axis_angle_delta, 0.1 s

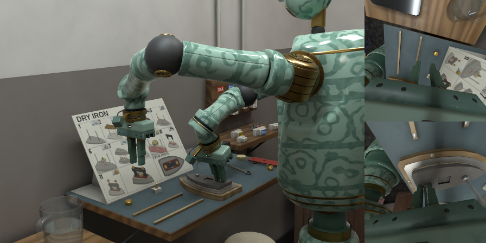R 334 58 53, -7 -38 -92, 99 -16 -1, 12. L 496 281 152, -1 0 -100, 98 -18 0, 24. Base. Camera -249 1285 525, 49 -84 -21, -87 -50 -3

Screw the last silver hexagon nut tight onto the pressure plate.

right position: 0.1 0.2 0.0; rotation: 0.00 0.00 -1.00 29.5; gripper: 0.8
left position: 0.0 0.0 0.0; rotation: -0.57 -0.15 -0.81 0.2
base: 0.0 0.0 0.0
